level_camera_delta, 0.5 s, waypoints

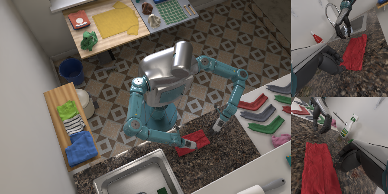R 361 1538 307, 22 97 10, 93 -18 -33, 14, tips 15 32 124, 21 62 125, 4 62 125. L 514 1543 414, -24 97 -9, 40 18 90, 13, tips 15 -33 124, 21 -60 125, 4 -61 125. Base. Camera 2539, 3 92 40, 100 -3 0

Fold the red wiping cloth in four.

R548509503491470483499t500500500i500499500m500500500 L494506493480532506502t500501500i500499500m500499500 B500500500
